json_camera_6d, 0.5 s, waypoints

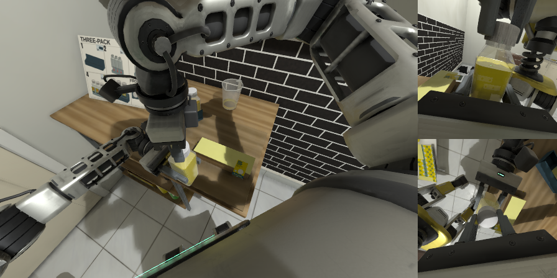R -64 19 310, -1 62 79, -9 -79 61, 41. L -49 80 374, 87 38 -31, -49 69 -54, 52. Base. Head -24 52. Camera 498, 0 -61 -79
{"right": {"position": [-0.064, 0.019, 0.310], "rotation": [-0.996, 0.071, -0.062, -0.094, -0.785, 0.612], "gripper": 0.041}, "left": {"position": [-0.049, 0.080, 0.374], "rotation": [-0.004, -0.619, -0.785, -0.491, 0.685, -0.538], "gripper": 0.052}, "base": [0.000, 0.000, 0.000], "head": [-0.418, 0.908]}

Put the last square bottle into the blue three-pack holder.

{"right": {"position": [-0.064, 0.019, 0.310], "rotation": [-0.558, -0.654, 0.511, 0.830, -0.443, 0.338], "gripper": 0.032}, "left": {"position": [-0.049, 0.080, 0.374], "rotation": [0.004, -0.612, -0.791, -0.491, 0.688, -0.535], "gripper": 0.041}, "base": [0.000, 0.000, 0.000], "head": [-0.417, 0.909]}
